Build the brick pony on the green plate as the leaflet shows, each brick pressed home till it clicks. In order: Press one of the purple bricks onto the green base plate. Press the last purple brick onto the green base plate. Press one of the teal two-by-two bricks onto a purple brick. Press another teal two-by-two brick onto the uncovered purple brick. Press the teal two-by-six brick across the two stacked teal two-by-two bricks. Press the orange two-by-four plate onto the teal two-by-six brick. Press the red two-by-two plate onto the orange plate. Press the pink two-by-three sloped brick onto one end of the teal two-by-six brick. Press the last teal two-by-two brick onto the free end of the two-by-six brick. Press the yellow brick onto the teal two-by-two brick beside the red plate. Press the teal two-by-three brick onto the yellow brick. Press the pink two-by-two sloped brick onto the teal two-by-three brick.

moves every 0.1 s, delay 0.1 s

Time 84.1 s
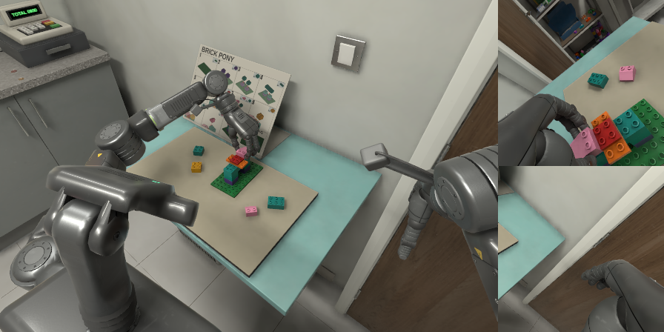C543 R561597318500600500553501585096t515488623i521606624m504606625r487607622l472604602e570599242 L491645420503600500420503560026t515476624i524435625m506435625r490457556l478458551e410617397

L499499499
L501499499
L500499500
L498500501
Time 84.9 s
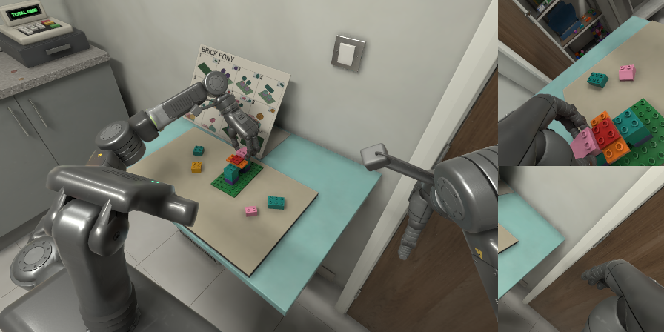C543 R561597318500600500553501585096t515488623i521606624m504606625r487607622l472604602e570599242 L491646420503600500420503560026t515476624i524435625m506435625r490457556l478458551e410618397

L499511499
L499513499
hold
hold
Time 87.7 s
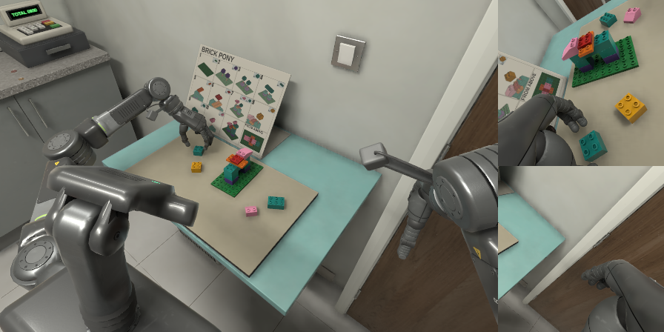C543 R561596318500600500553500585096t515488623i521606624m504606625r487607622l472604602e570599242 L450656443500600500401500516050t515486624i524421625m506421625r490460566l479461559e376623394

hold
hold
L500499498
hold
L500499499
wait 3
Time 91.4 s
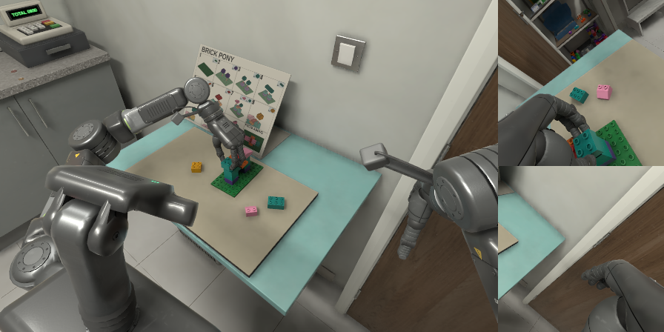C543 R561596318500600500553501585096t515488623i521606624m504606625r487607622l472604602e570599242 L480643406500600500419500559026t515475624i524434625m507434625r490457556l478458551e394617397

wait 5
L498499500
hold
hold
hold
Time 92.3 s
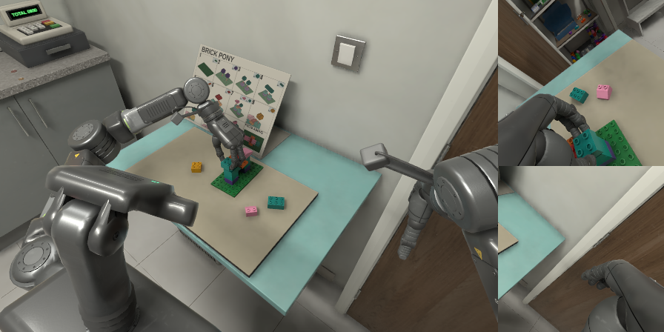C543 R561597318500600500553501585096t515488623i521606624m504606625r487607622l472604602e570599242 L480643406500600500419500559026t515475624i524434625m507434625r490457556l478458551e393617397

L501500500
L502501501499501500500
L502501502
L502501502
L501501501
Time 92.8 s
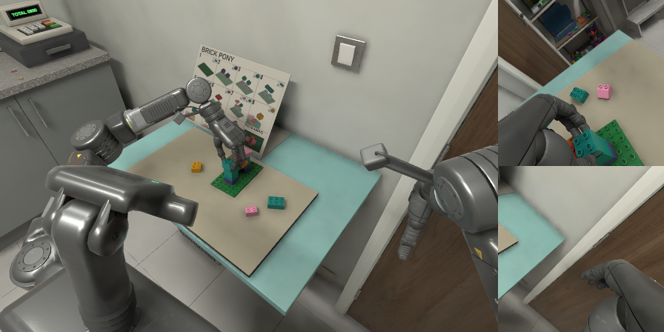C543 R561597318500600500553501585096t515488623i521606624m504606625r487607622l472604602e570599242 L481644407500600499419500559026t515475624i524434625m507434625r490457556l478458551e395617397

L500501500
L499501499
hold
hold
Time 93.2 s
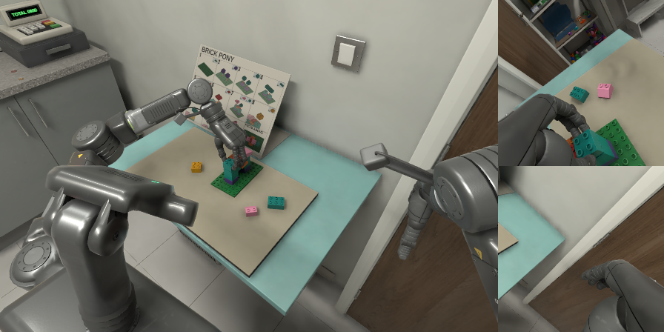C543 R561597318500600500553501585096t515488623i521606624m504606625r487607622l472604602e570599242 L481644407500600499419500559026t515475624i524434625m507434625r490457556l478458551e395618397

L500500500
L499500501
Le500497500
L498500500
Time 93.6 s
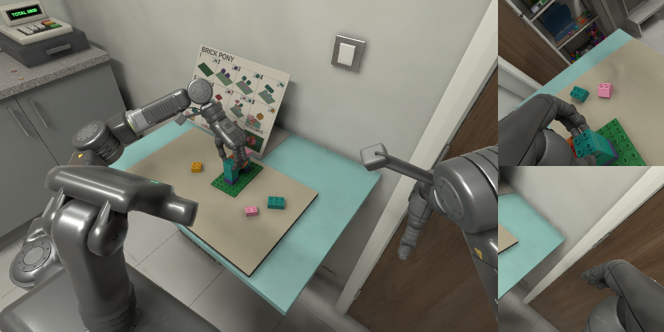C543 R561597318500600500553501585096t515488623i521606624m504606625r487607622l472604602e570599242 L481644407500600499420500559026t515475624i524434625m507434625r490457556l478458551e395618397

L498501499
L499505499
L499508499
L499511499500501500500
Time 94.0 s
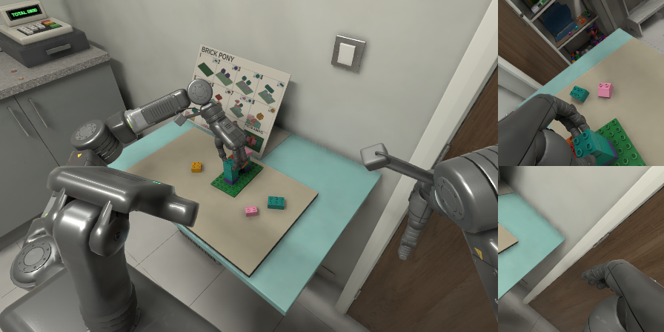C543 R561596318500600500553500585096t515488623i521606624m504606625r487607622l472604602e570599242 L481645407500600499419501559026t515475624i524434625m507434625r490457556l478458551e395617397

L499513500
hold
L498511500
hold
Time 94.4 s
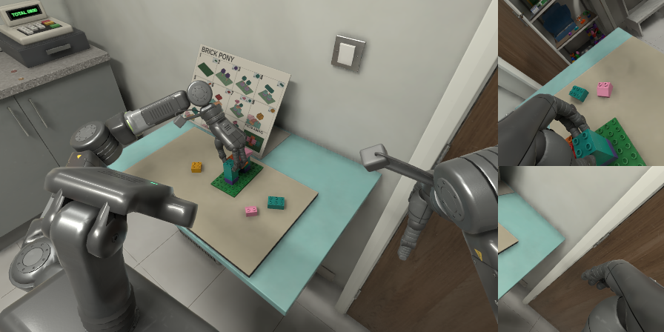C543 R561597318500600500553500585096t515488623i521606624m504606625r487607622l472604602e570599242 L481646407501600500420501560025t514475624i524435625m507435625r490457556l478458551e395618397

hold
L498505500t501486497i499506499m500506498
L498500500t500499500i500500501m500501500
L499499500t500501500i500499500m500499500
L498498499t500502500i500499500m500499500
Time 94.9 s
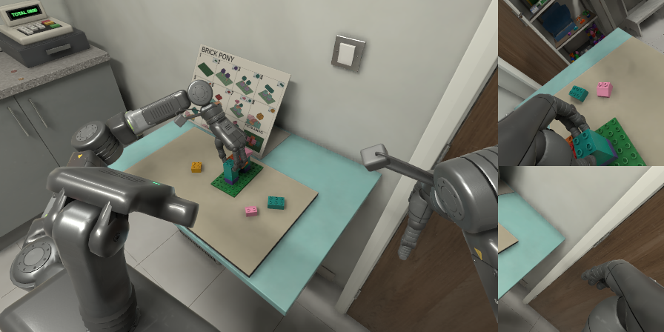C543 R561597318500600499553501585096t515488623i521606624m504606625r487607622l472604602e570599242 L481645407500600499420501560028t515477624i524433626m507434625r490457556l478458551e395618397

L497488500500499500500t500502500i500498499m500498500
L493477501500497500500t500502500i500498500m500498500
L483475505500490500500t500507500i500491500m500490500r500502504l500501503
L472482510500484500500t500507500i500490500m500489500r500501503e470492493
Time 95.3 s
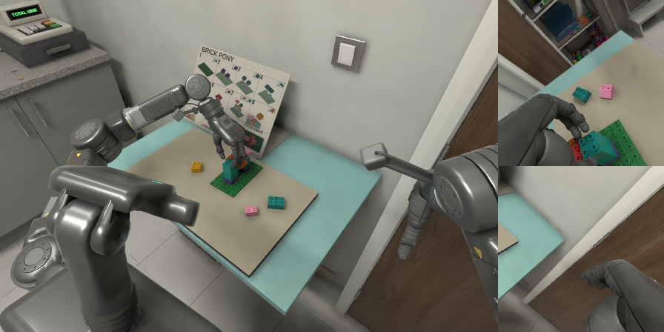C543 R561596318500600500553501585096t515488623i521606624m504606625r487607622l472604602e570599242 L480640408500600499418500557033t515479624i524431625m507431625r490457556l478458551e395616397

L465492514500480500500r500502507l501502506e462496491
L464499515500480500500i500496500r500501504l501501504e462500490
L465507514500480500500r500500504l500500503e463505489
L466511514500480500500r500500502l500500502
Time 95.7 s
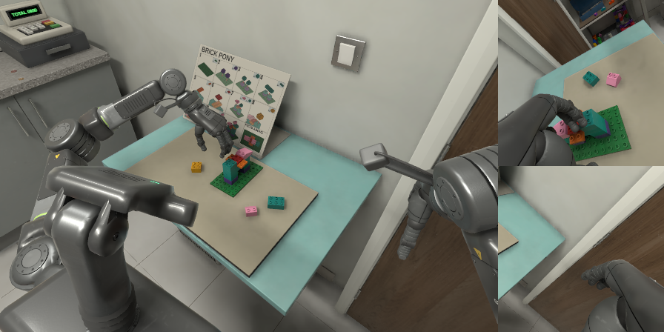C543 R561597318500600500553501585096t515488623i521606624m504606625r487607622l472604602e570599242 L467638414500600499406500533049t515485624i524421625m507421625r490459562l479460557e381614395

L466517513501480500500r500500502
L467525512501481500500
L473531510500485500500r500500502l501500501
L481533507500489501500r500501501
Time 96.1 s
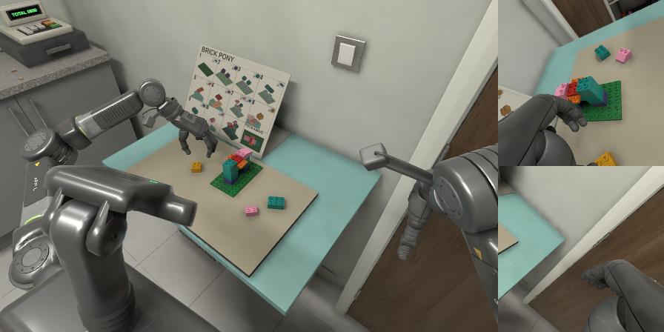C543 R561596318500600500553500585096t515488623i521606624m504606625r487607622l472604602e570599242 L454646420500600500400500507050t515486624i524421625m507421625r490459564l478460558e366618390

L490527504500494501500r500501501
L496518501
L499509499
Ll500501501
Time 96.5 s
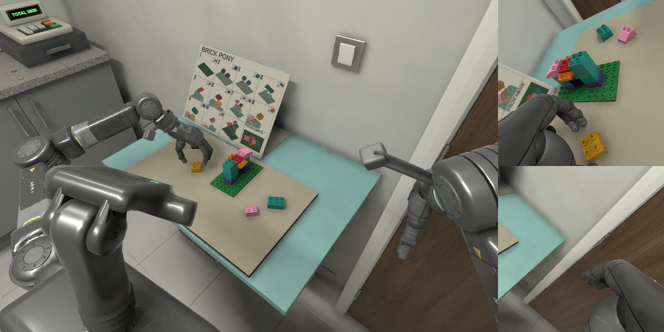C543 R561596318500600499553501585096t515488623i521606624m504606625r487607622l472604602e570599242 L450656422500600500400500499050t515486624i524421625m507421625r490460566l479460559e361623388

L500499499
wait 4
L501498499
hold
hold
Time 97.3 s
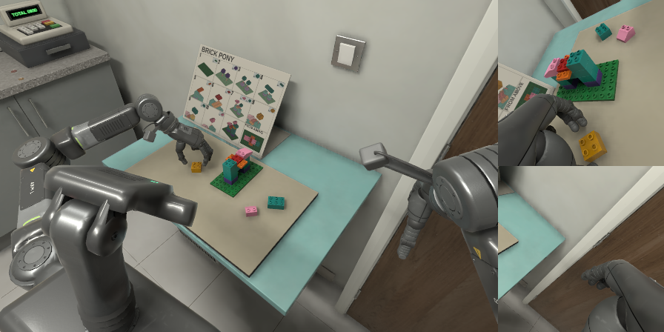C543 R561596318500600499553501585096t515488623i521606624m504606625r487607622l472604602e570599242 L451656422500600500400500499050t515486624i524421625m507421625r490460566l479461560e360623388

hold
L500506500t500497500i500503500m500503500
L500512500t500495500i500505500m500505500e498501499
L500512500i500505500
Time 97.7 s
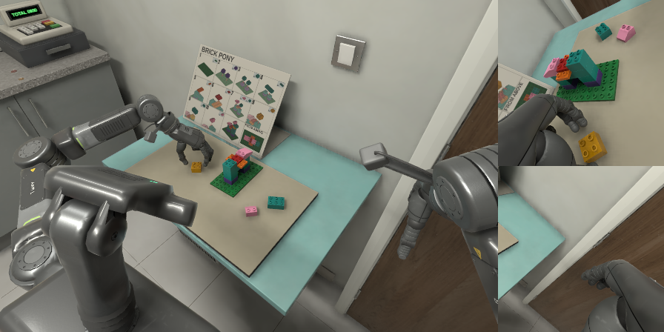C543 R561596318500600500553501585096t515488623i521606624m504606625r487607622l472604602e570599242 L451658422500600500400500499047t515484624i524422625m507422625r490460566l479461560e361623388

L500507500t500496500i500505500m500505500
Lt500496500i500505500m500505500
Li500505500m500505500
Lt500496500i500505500m500505500
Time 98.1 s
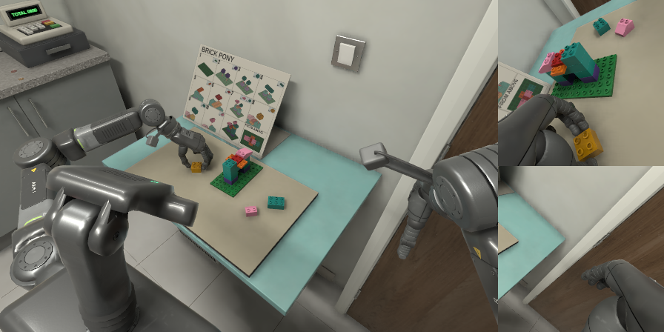C543 R561596318500600499553501585096t515488623i521606624m504606625r487607622l472604602e570599242 L451661422500600500400500499035t515479624i524429625m507429625r490460566l479461560e360623388

Lt500496500i500505500m500505500
Lt500496500i500505500m500505500
L500498499t500501500i500501500m499500500
L500490499t501490498i499504498m499504498r500500499l500499499
L501479498500498500500t502479494i499509497m499508496r500500497l501500497
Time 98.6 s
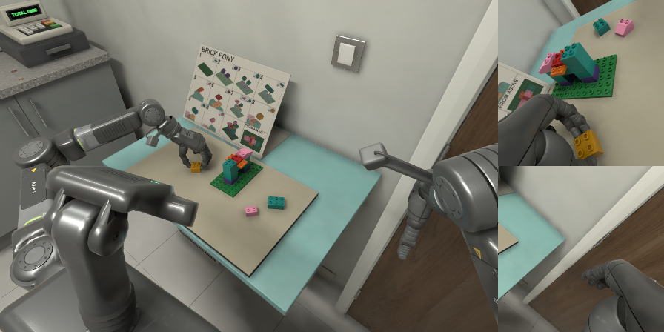C543 R561596318500600500553501585096t515488623i521606624m504606625r487607622l472604602e570599242 L451661422500600500400500499029t515478625i524434626m507433626r490460566l479461560e360623388

L507466496500493500500t503472491i498512496m500512495
L514461493500488500500i498513497r500500497l501500497
L519463491500484500500i498514496m500512496r500500497l501500497
L521471489500482500500t502475492r500500497
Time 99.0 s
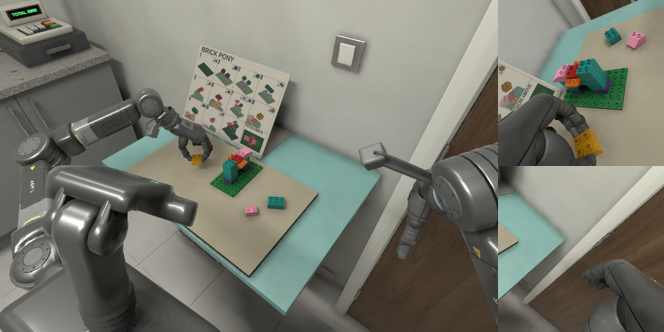C543 R561596318500600499553501585096t515488623i521606624m504606625r487607622l472604602e570599242 L454650421500600500400500491026t515475624i523434625m507434625r490460563l479461557e362620388

L521478489500480500500r500500497l500500498e512483504
L521482489501480500500r500500497l500500498e511482503
L521484490501481499500
L522487490500481499500r500499498l500499498
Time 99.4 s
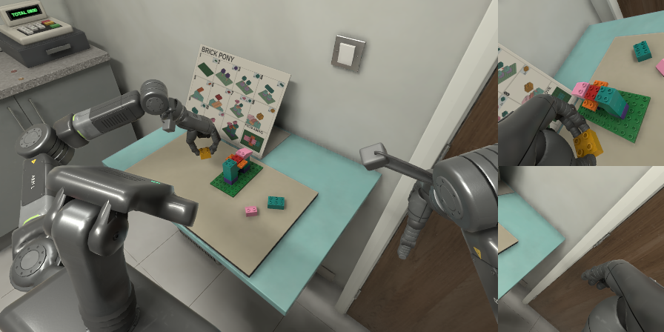C543 R561597318500600499553501585096t515488623i521606624m504606625r487607622l472604602e570599242 L462640417500600500406500465026t515475624i524434625m507434625r491460559l479461554e367613390

L522489490500481500500
L521491489500481500500
L521493489500480500500r499499499l500499499
L520495489500481500500
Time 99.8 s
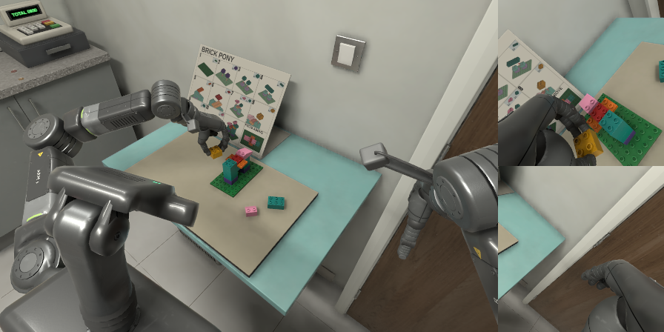C543 R561597318500600499553501585096t515488623i521606624m504606625r487607622l472604602e570599242 L471636412500600500419500442026t515475624i524434625m507434625r491459557l479460552e375607391

L519498490500482500500
L517500492500484500500r500498499l500499499
L512505494500489500500e517492502
L506508496500494500500
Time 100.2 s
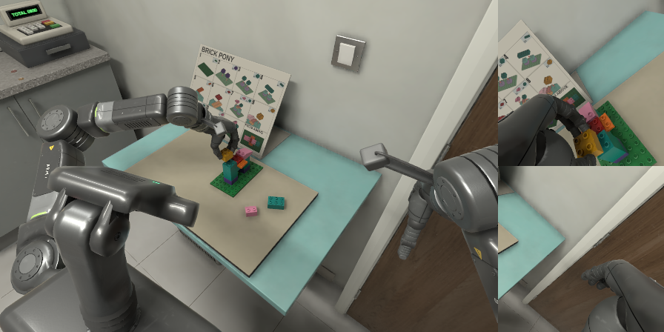C543 R561597318500600499553501585096t515488623i521606624m504606625r487607622l472604602e570599242 L479635408500600500436500423026t515475624i524434625m507434625r490458556l478459551e385602393

L501507498
hold
hold
hold
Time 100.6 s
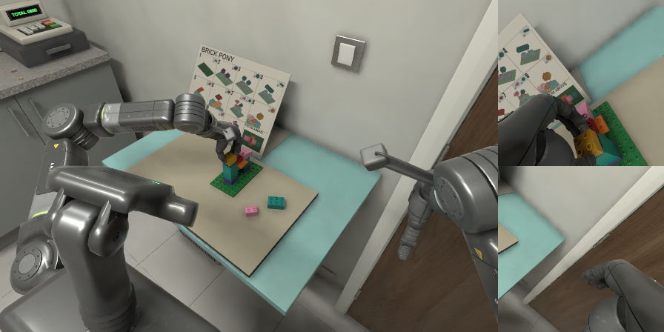C543 R561597318500600500553501585096t515488623i521606624m504606625r487607622l472604602e570599242 L480638407500600500440500420026t515475624i524434625m507434625r490457556l478458550e387602393

hold
hold
hold
L498500500
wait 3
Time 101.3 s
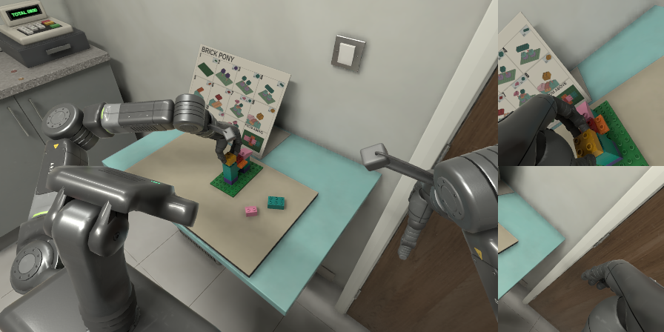C543 R561597318500600500553501585096t515488623i521606624m504606625r487607622l472604602e570599242 L480638407500600500440500420026t515475624i524434625m507434625r490457556l478458550e387602393

L499500500500499499500
L499502501
L499503501
L499502500
L500501499
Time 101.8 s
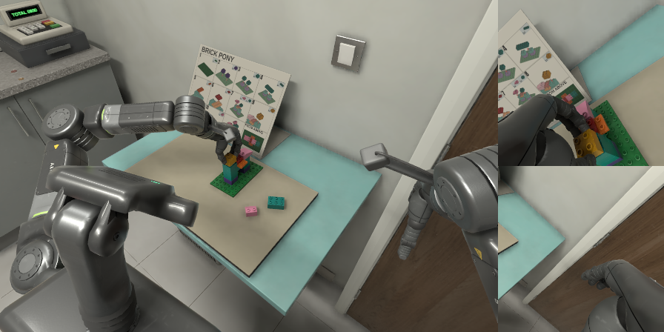C543 R561597318500600500553501585096t515488623i521606624m504606625r487607622l472604602e570599242 L480639408500600500441500419026t515475624i524434625m507434625r490457556l478458550e386602393

hold
hold
L499500500
L498500500
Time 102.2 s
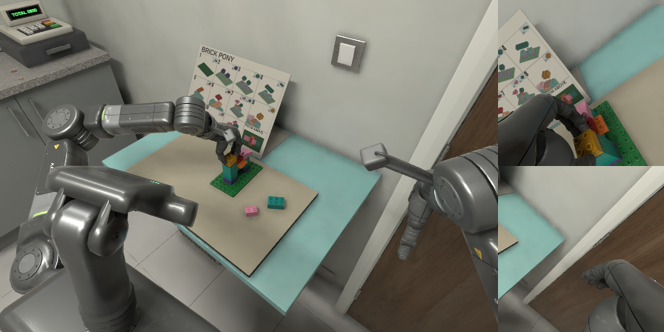C543 R561597318500600500553501585096t515488623i521606624m504606625r487607622l472604602e570599242 L480639408500600500441500419026t515475624i523434625m507434625r490457556l478458550e387603393

L498500499
L498501499
L499502499
L499505499
L499509499
